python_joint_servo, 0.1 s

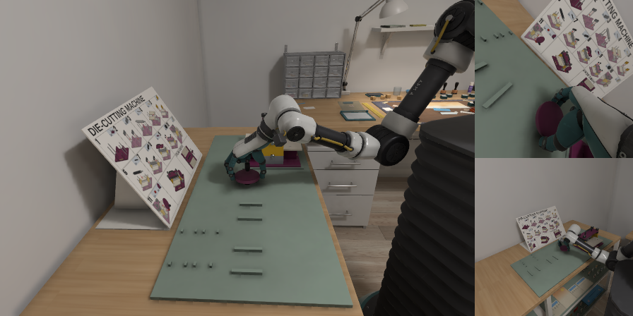R joints 23 4 93 -14 -81 15, 544 -315 39, -4 -13 -99, 94 -34 0, 72, tips 15 3 124, 24 90 125, 6 90 125, -10 40 66, -22 39 59. Torso joints 347. Base. Camera 755 390 455, -23 -87 -44, -96 27 -4
arm.servo_j([0.407, 0.076, 1.624, -0.242, -1.409, 0.257])
arm.gripper.move(0.072)
arm.move_thumb(0.015, 0.003, 0.124)
arm.move_index(0.024, 0.090, 0.125)
arm.move_middle(0.006, 0.090, 0.125)
arm.move_ring(-0.010, 0.040, 0.066)
arm.move_little(-0.022, 0.039, 0.059)
torso.move(0.347)
base.move(0.000, 0.000, 0.000)

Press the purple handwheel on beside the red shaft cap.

arm.gripper.move(0.054)
arm.move_thumb(0.017, 0.037, 0.120)
arm.move_index(0.023, 0.074, 0.125)
arm.move_middle(0.006, 0.074, 0.123)
arm.move_ring(-0.010, 0.040, 0.063)
arm.move_little(-0.021, 0.039, 0.056)
